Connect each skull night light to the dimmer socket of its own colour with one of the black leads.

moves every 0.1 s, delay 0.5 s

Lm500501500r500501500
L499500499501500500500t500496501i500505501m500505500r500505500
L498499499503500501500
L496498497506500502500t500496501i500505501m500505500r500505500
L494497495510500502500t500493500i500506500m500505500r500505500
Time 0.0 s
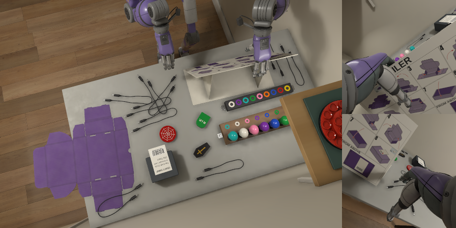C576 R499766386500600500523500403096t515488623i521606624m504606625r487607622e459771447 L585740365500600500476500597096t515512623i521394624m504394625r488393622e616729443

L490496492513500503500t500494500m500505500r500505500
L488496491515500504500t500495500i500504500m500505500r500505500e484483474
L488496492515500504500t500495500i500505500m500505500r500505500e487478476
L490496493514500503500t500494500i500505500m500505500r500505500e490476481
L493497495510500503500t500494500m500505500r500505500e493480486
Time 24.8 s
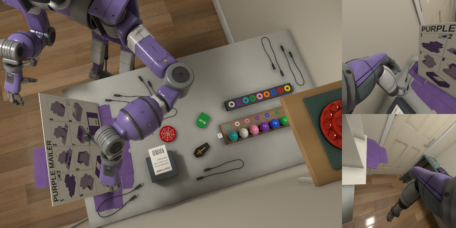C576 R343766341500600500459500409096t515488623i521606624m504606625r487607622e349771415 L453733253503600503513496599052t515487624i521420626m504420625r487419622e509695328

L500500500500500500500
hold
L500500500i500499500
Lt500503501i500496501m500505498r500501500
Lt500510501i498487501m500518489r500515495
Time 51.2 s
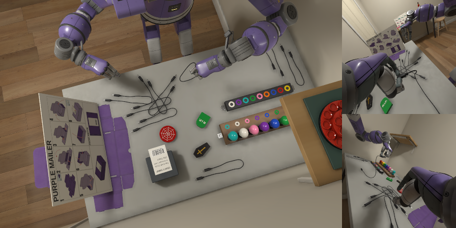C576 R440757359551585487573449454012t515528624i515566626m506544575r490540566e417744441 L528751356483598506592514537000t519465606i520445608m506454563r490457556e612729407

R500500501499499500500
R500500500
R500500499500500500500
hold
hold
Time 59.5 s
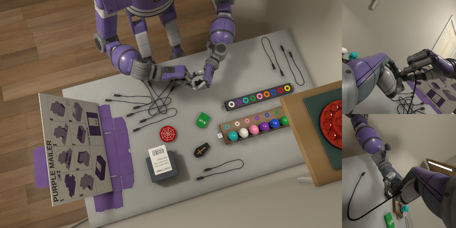C576 R519758350554580473584452526001t515535625i516558626m506543575r490540566e428762401 L521763347412526461472536589000t519465606i520445608m506454563r490457556e566758460

Rt502517494i504481492m500500497
Rm500500497r500500497
hold
Rm500500497r500501497
hold
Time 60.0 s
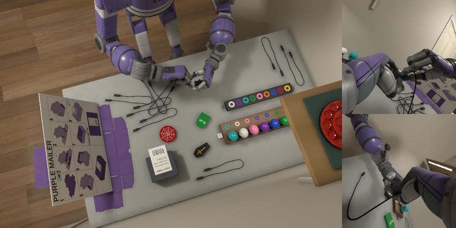C576 R519758350554580473584452526000t515536624i516556626m506544571r490540563e428762401 L521763347412526461472536589000t519465606i520444608m506454563r490457556e566758460

Rt503511496i496494497m500500497r500501497
Rm500500497r500501498
Rt503494502i495505503m500500509r500499508
R500500499
Ri499505503
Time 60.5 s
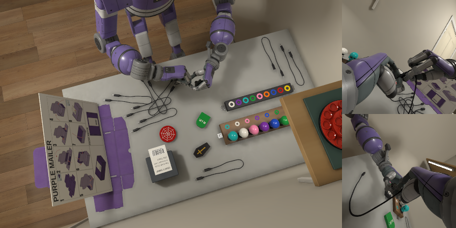C576 R519758350554580473584452526000t513542622i523544622m506544567r490541559e428762401 L521763347412526461472536589001t519465607i520445608m506454563r490457556e566758460

Rt506501501
Rt505511498i501496499m500501500
Rt505517496i502490496m500500497r500500497 Lt499491495i501510495
Rt505513496i501494497m500500498
Rt505502499i499505501m500500501r500500499
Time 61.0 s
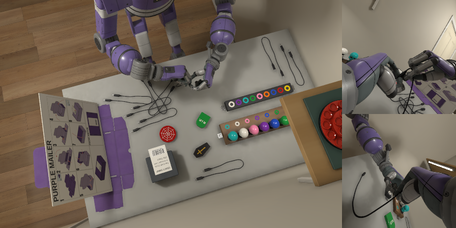C576 R519758350554580473584452526000t510537624i518546624m506543572r490540564e428762402 L521763347412526461472536589000t520465606i520444608m506454563r490457556e567758460

Rt504491500i497517502m500500503r500500502 L499500500
Rt504489500i497520502m500500503r500500503
Ri497522502m500500503
Ri496521502
Ri496519502
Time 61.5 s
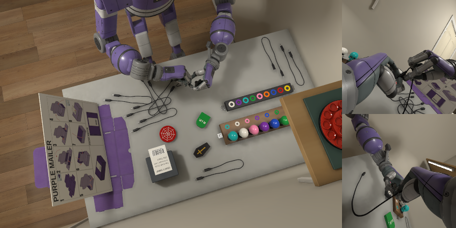C576 R519758350554580473584452526000t511539624i519545624m506543571r490540563e428762402 L521763347412526461472536589000t520465606i520444608m506454563r490457556e566758460

Ri496515501m499501500
R499497500i499502500
R497494500i501494500
R494488500i501492500
R490481500500499499500i501493500
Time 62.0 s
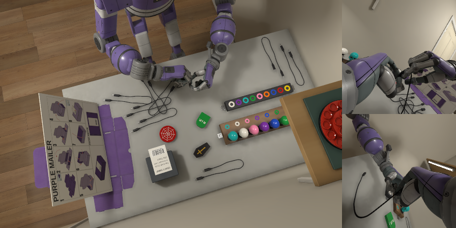C576 R519758350554580473584452526012t515528624i516567625m506543575r490540566e428762402 L521763347411526462472536589000t519464606i519443609m506454563r490457556e567758460

R489481500
R492487500i500498500m501500500
R496492500
R498497500 Lt500492496i501510492
hold
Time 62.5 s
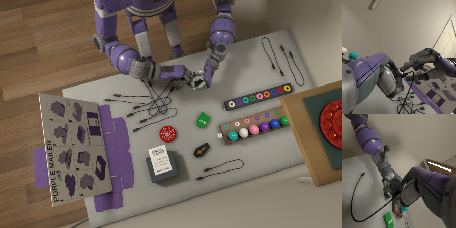C576 R517754350554580473584452526014t515528624i515569625m506544575r490540566e426761400 L521763347412526461472536589000t518464606i520444609m506454563r490457556e566758460

hold
hold
hold
hold
hold
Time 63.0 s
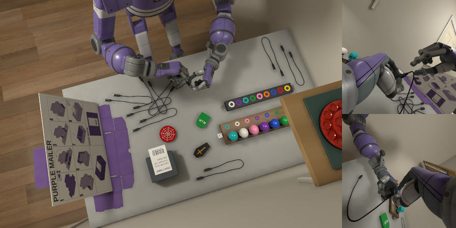C576 R514749350555579473583451527012t515528624i515566625m507544575r490540566e425760398 L521763347412526461472536589000t518465606i519445608m506455563r490457556e566758460

hold
hold
hold
R502502500
R504505499 Li502509495
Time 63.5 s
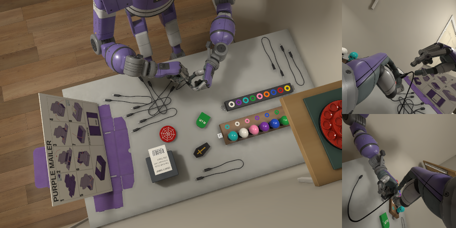C576 R514749350555579473583451527012t515528624i515566625m507544575r490540566e425760398 L521763347412526461472536589000t518465606i519445608m506455563r490457556e566758460

R507510496
R509514495501499500500
R509516497e509503504
R508515501501500499500
R506512503
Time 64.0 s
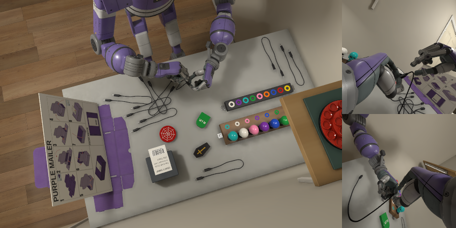C576 R515750350555579473583451527012t515528624i515566625m507544575r490540566e425760398 L521763347412526461472536589000t518465606i519445608m506455563r490457556e566758460

R503507504500500500500
R501504502
hold
R500500500
hold
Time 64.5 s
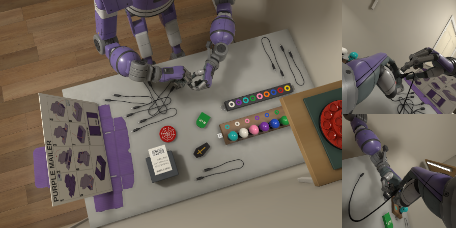C576 R519757349556579475583450527012t515528624i515566625m507544575r490540566e428762401 L521763347412526461472536589000t518465606i521445608m506455563r490457556e566758460

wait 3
Rt500501500i500498500 Lt501490495
Rt500504500i500496500
Ri500495500
Rt500504500i500495500
Rt500503500i501495500
Rt500503500i501495500
Rt500503500i500499500
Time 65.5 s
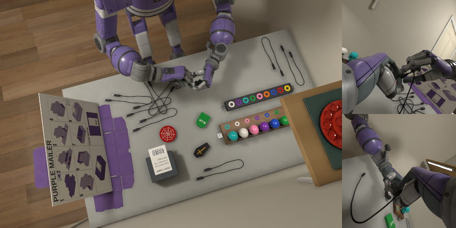C576 R519759349556579475583450527012t515528624i515565625m507544575r490540566e428762401 L521763347412526461472536589000t518465606i521445608m506455563r490457556e566758460

Rt500503500
Rt500503500
Rt500504500
hold
Rt499500500i500498499
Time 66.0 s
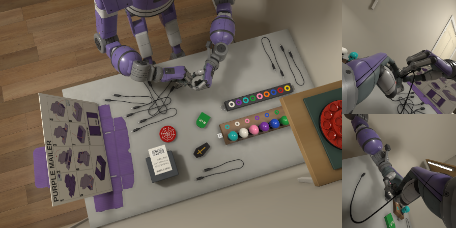C576 R519759349556579475583450527003t515534624i516559626m507544575r490540566e428762401 L521763347412526461472536589000t518465606i521445608m506455563r490457556e566758460

Rt500506498i501491498m500500499r500500499
Rt501512495i503485495m500500497r500500497
Rt501517494i503481493 Lt502491495
Rt502516494m500500497r500500497
Rm500500497r500500497
Rm500500497
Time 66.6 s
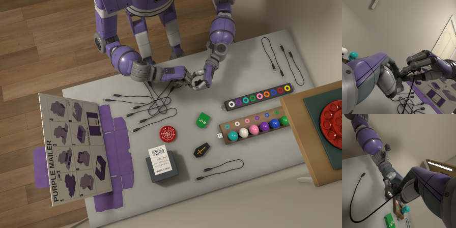C576 R519759349556579475583450527000t515537624i516559626m507544574r490540566e428762401 L521763347412526461472536589000t518465606i521445608m506455563r490457556e566758460

Rm500500497r500501497
Rm500500497r500501497 Lt502493497i500508495
Lt501498499i500503499
Rm500500497r500501497 Lt500501500i500499500
Lt500501500
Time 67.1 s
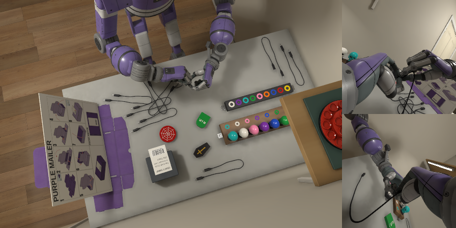C576 R519759349556579475583450527000t515538624i516558625m507544570r490540561e428762401 L521763347412526461472536589000t518465606i521445608m506455563r490457556e566758460

Rm500500497r500501498 Lt500502500i500498500
Lt500503501i500497500
Lt500506501i500492500m500501502r500501502
Lt499505501i498492500m500501505r500501505
Lt499502499m500500506r500503506
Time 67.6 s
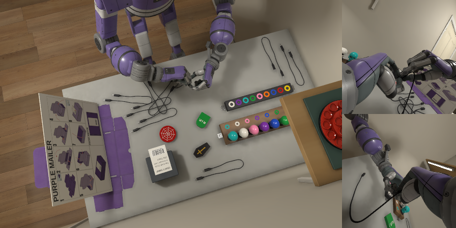C576 R519759349556579475583451527000t515538624i516558625m507544566r490542557e428762401 L521763347412526461472536589002t519466606i520444608m506455563r490457556e566758460

Rm500501499 Lt499500499i498498499m500500506r500502506
Lm500500505r500501505
Lm500501504r500500504
Lm500501503
hold
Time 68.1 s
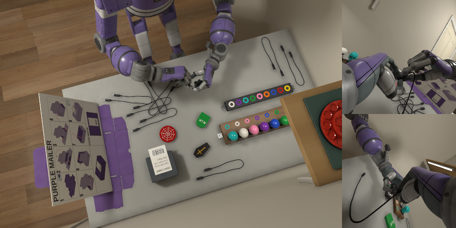C576 R519759349556579475583451527000t515538624i516558625m507544564r490543556e428762401 L521763347412526461472536589011t518472607i519435608m506455568r490459560e566758460

L501500500
L507502501
L515506503
L527510508502499497500
L536513513504499493500
R503500501499499501500 L538513519508498486500
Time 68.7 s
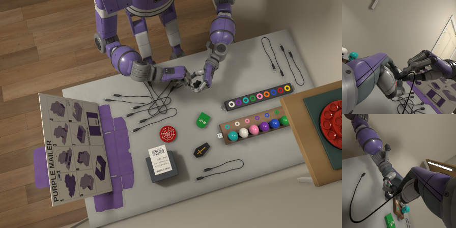C576 R519759349556579475583450527000t515538624i516558625m507545563r490543556e428762401 L521763347412526461472536589010t517471606i518435607m506456574r490460566e566758460

R505500501 L533511522511498481500
R506500501498499502500 L525507520511498481500e558452512
R505500501 L518505518509498483500e548454507
R505500501498499501500 L514504517508498485500e526471509
R507500501498499502500 L513504520510498483500e501493519
